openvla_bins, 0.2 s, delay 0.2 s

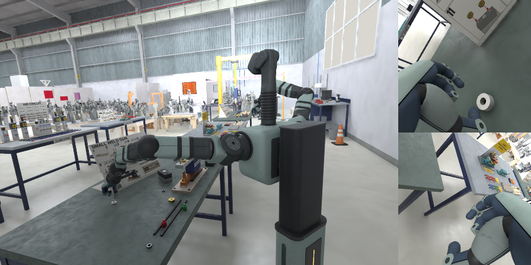R 408 -106 1488, 6 98 19, -34 -16 92, 26, tips 13 13 91, 13 66 91, 5 37 62, -8 34 55. L -424 320 1016, 5 98 21, 84 7 -54, 22, tips 13 -15 91, 14 -63 91, 5 -37 62, -8 -34 56. Base. Camera 518, -6 -98 -19

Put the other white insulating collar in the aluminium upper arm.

128 128 128 128 128 128 82 128 128 128 128 128 128 128 128 128 128 128 128 130 135 130 128 128 128 72 128 128 128 128 128 128 128 128 128 128 128 128 128 128 128
